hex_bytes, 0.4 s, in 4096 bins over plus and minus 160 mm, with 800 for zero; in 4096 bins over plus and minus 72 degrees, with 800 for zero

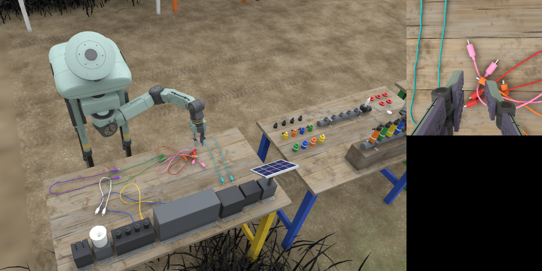R 79 1413 1355, 13 98 -14, -91 6 -41, 26. Base. Camera 2399, 5 71 71, 100 -7 0

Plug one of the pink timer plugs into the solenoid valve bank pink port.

800800800800800800C9080D796800
